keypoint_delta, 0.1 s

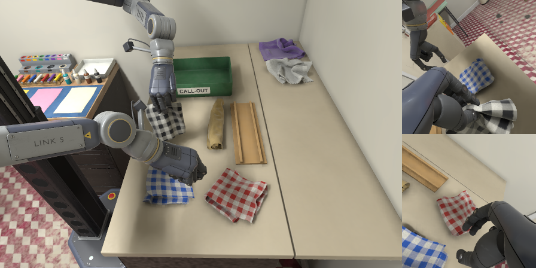R -76 514 384, -1 99 10, 100 1 2, 32, tips 15 23 125, 24 70 126, 6 70 125, -10 41 66, -22 40 59. L -155 479 613, -1 100 0, 5 0 100, 0, tips 14 -35 124, 24 -49 125, 3 -47 125, -10 -43 56, -22 -42 51. Base. Camera 641, -5 70 72, 100 7 0

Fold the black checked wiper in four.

R500500500505500500496500500t500499499i500500500m500501500r500500500l500500500 L500500500t503481493i497508497m502509495r500500500l501501500
